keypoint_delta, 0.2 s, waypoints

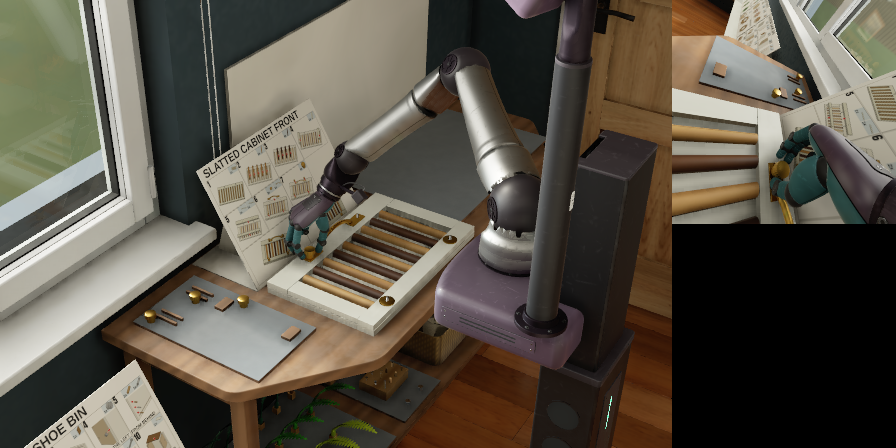R -72 1328 1904, 0 100 1, -91 1 -41, 27, tips 15 25 124, 23 68 125, 6 68 125, -10 41 66, -21 39 60. Base. Camera 1382, -1 55 83, 100 1 0

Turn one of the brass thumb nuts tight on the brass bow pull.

R501499503476501510523500485t500504500i500496500m500496500l500500500 B500500500
